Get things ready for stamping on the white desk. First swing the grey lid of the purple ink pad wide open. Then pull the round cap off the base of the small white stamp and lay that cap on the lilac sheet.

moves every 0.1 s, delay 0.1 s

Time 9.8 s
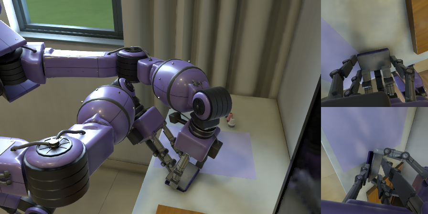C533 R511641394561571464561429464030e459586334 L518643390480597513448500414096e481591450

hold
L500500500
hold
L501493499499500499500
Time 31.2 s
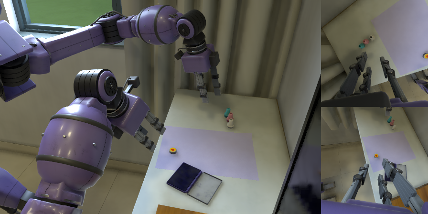C533 R494619400540582541578493438036e445614307 L542621457528596501455514412036e458581504

hold
hold
hold
hold
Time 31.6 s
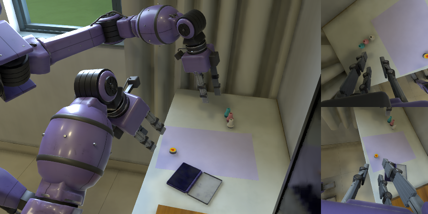C533 R494619400540582541578493438036e445614308 L542621457528596501455514412036e458581504

hold
hold
hold
hold
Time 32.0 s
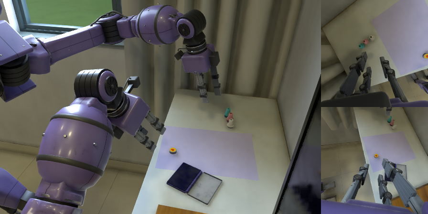C533 R494619400540582541578493438036e445614308 L542621457528596501455514412036e458581504

done
